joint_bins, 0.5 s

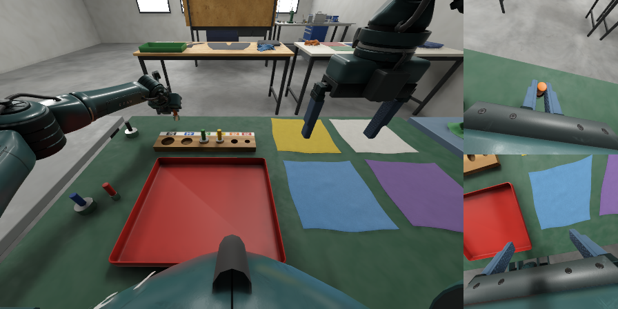R joints 133 50 -104 113 -58 98 -118, 365 -200 259, 0 0 -100, 0 -100 0, 110. L joints 91 26 -102 49 -107 42 35, 768 253 94, 71 0 -70, 0 -100 0, 15. Torso joints 321. Base. Head 0 43. Camera 112 0 434, 73 0 -68, 0 -100 0

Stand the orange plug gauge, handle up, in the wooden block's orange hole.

128 128 128 128 128 128 128 255 145 124 129 166 115 149 158 23 128 128 128 128 128 128
